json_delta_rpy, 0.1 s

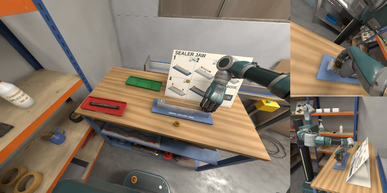R 499 -259 86, 0 0 -100, -96 28 0, 23, tips 15 28 124, 21 66 126, 4 66 126, -13 64 122, -27 65 109. Base. Camera 130 13 519, 65 14 -75, 21 -98 0

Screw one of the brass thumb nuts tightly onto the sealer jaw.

{"arm": {"position": {"x": 0.2, "y": 0.7, "z": -0.3}, "rotation": {"roll": 0.1, "pitch": -0.5, "yaw": -6.6}, "grip": 0.07, "index": {"index_x": -0.9, "index_y": -1.1, "index_z": -0.5}, "middle": {"middle_x": -0.1, "middle_y": -1.7, "middle_z": -0.1}}}
